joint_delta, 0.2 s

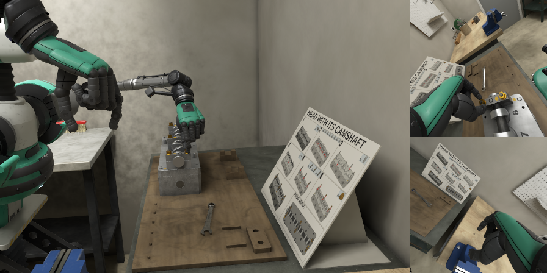R joints 117 88 -53 121 -81 106 -147, 347 -346 1216, 0 0 -100, 100 1 0, 30, tips 15 16 125, 15 78 126, 6 44 74, -10 40 66, -22 39 59. L joints 111 63 -94 102 122 -65 -43, 492 177 1011, 1 -4 -100, -23 97 -4, 5, tips 16 -33 124, 15 -61 126, 7 -45 63, -10 -42 56, -22 -42 51. Torso joints 223. Base. Camera 492 -944 1341, 5 97 -26, 100 -6 -5

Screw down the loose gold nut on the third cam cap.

R498503498503499496500501t500500500m500500500r500500500l500500500 L548559455627300606865502t500501500i499499500m500500500r500500500l500500500 T502 B500500500
